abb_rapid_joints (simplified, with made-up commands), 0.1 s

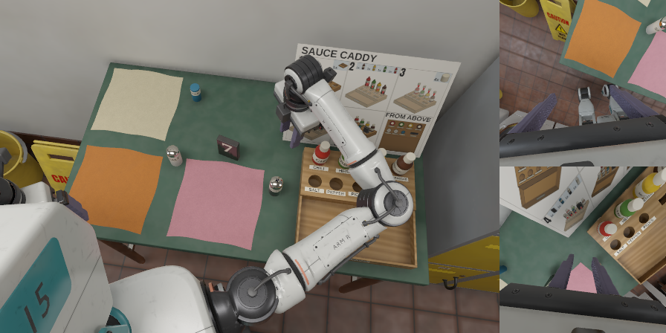R joints 86 81 -68 97 -89 108 -80, 396 -487 983, 0 -1 -100, -99 -10 0, 43. L joints 113 36 -87 115 -66 96 -98, 355 114 1032, 0 0 -100, 0 -100 0, 128. Torso joints 323. Base. Camera 13 -212 1838, 36 -15 -92, -36 -93 1
T_ROB_R: MoveAbsJ [85.9,81.3,-68.2,97.3,-88.8,107.7,-80.0], v10, fine, tool0;
T_ROB_R: g_MoveTo 42.8;
T_ROB_L: MoveAbsJ [112.8,35.5,-87.3,115.2,-66.3,96.2,-98.4], v10, fine, tool0;
T_ROB_L: g_MoveTo 128.0;
Set_torso [322.6];
Set_base [0.0,0.0,0.0];

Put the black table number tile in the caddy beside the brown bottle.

T_ROB_R: MoveAbsJ [86.9,78.0,-69.6,98.0,-88.3,107.1,-67.4], v200, fine, tool0;
T_ROB_L: MoveAbsJ [112.7,35.5,-87.3,115.2,-66.4,96.2,-98.5], v10, fine, tool0;
Set_base [-0.2,0.0,0.0];
